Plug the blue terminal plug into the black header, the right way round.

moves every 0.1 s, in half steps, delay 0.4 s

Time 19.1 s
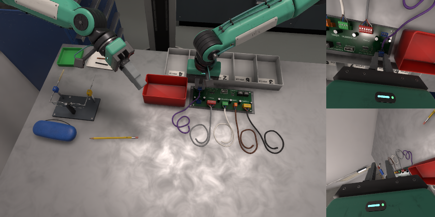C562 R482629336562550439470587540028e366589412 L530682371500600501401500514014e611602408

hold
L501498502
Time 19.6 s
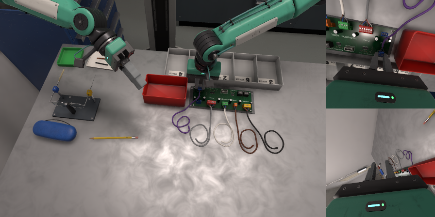C562 R483629336562549439470587540028e366589412 L530682371500600501401500514027e612602408

L499474503
L499454503e504474505
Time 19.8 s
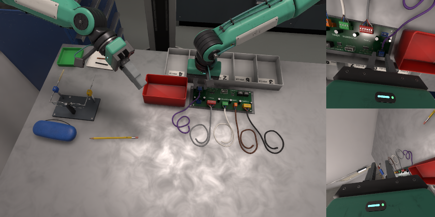C562 R483629337562549439470587540028e366589412 L531682371500600501401500514027e612602408

L499428503e502462506
L501410502e500458506
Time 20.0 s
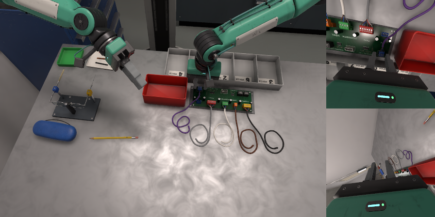C562 R483629336562550439470587540028e366589412 L531682371500600501401500514027e612602408

L501418502
L500438504
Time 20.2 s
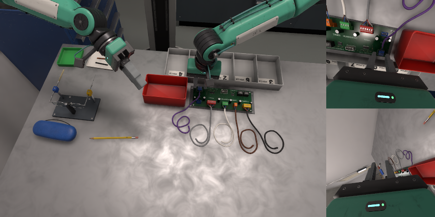C562 R483629336562550439470587540028e366589412 L530678371500600501401500514027e612600409

L500466504
hold
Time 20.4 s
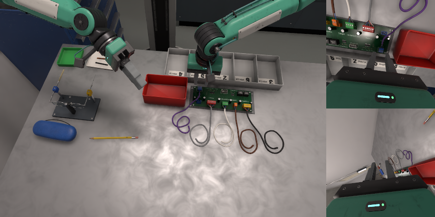C562 R483629336562550439470587540028e366589412 L530670371500600500401500514027e612595410

hold
hold
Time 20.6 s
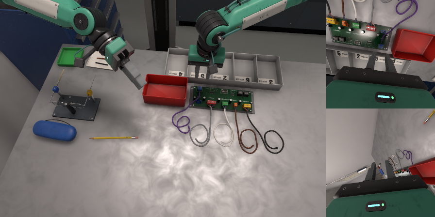C562 R482629337562549439470587540028e366589412 L531662371500600500401500514027e613592410

hold
hold
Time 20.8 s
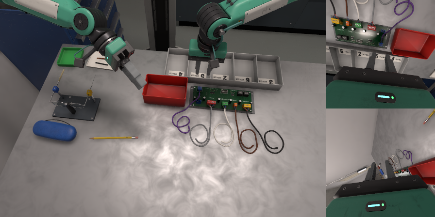C562 R482629336562549439470587540028e366589412 L531659371500600501401500514027e613591411

hold
hold
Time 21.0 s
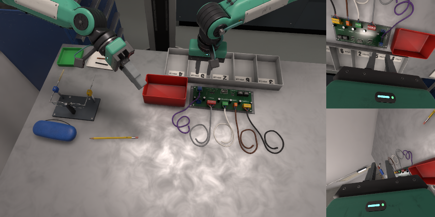C562 R483629336562550439470587540028e366589412 L531659371500600501401500514027e613591411

hold
hold
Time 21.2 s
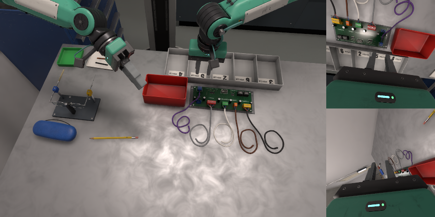C562 R483629336562550439470587540028e366589412 L531659371500600501401500514027e613591411

hold
hold
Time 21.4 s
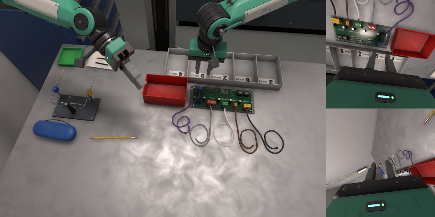C562 R483629336562549439470587540028e366589412 L531659371500600501401500514027e613591411

hold
hold
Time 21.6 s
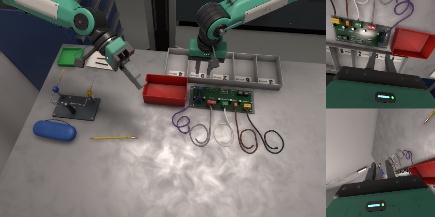C562 R483629336562549439470587540028e366589412 L531659371500600501401500514027e613591411

done
